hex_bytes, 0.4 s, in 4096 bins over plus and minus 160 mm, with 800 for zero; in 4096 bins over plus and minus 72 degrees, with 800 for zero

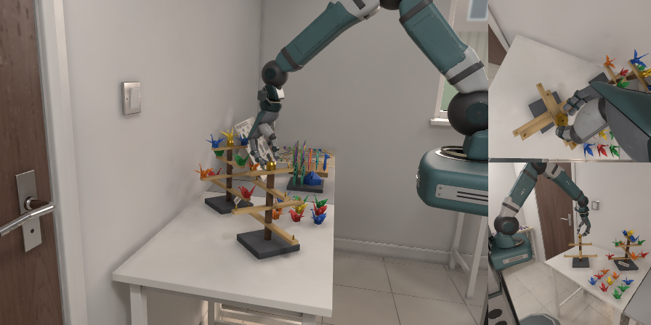R 79 234 1048, 37 85 -37, -65 52 56, 33, tips 15 23 124, 24 71 126, 7 71 126. Base. Camera 506, 1 23 97, 100 -3 0

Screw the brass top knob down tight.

84B7E68188164B7393A89800800800800800800800800800800800800
